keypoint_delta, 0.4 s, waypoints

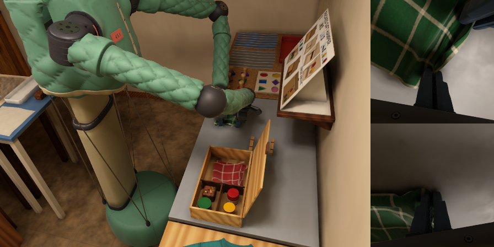R 182 1115 1252, -19 98 10, -10 8 -99, 6. L 90 1116 1276, 1 100 4, 6 4 -100, 3. Base. Camera 1129, -6 65 76, 100 10 0

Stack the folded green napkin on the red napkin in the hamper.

R497477511508503481509500490 L495477512510498491510500482 B500500500
